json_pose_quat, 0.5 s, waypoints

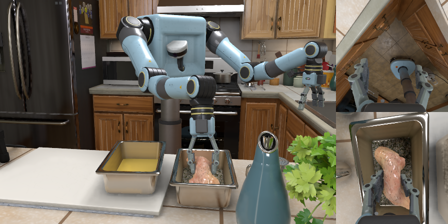R 671 -383 51, 23 -15 -96, -71 -71 -6, 42. L 614 241 141, 0 0 -100, 0 -100 0, 104. Camera 1259 -935 386, -79 58 -21, 59 81 0
{"right": {"position": [0.671, -0.383, 0.051], "rotation": [0.024, 0.913, -0.383, 0.136], "gripper": 0.042}, "left": {"position": [0.614, 0.241, 0.141], "rotation": [0.000, -1.000, 0.000, 0.000], "gripper": 0.104}}

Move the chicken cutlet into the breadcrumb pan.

{"right": {"position": [0.670, -0.383, 0.023], "rotation": [0.023, 0.913, -0.383, 0.137], "gripper": 0.040}}
